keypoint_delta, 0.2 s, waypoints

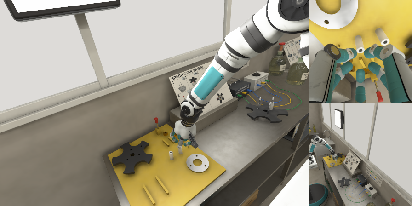R 46 559 582, -20 95 25, -72 -32 62, 32, tips 0 -24 147, 23 -8 146, 14 19 146, -14 19 147, -22 -7 147. Base. Camera 1489, -8 48 87, 99 16 0

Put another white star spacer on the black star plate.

R497509503504502498497499503t500499499i500500500m500500500r500500500l499499500 B500500500
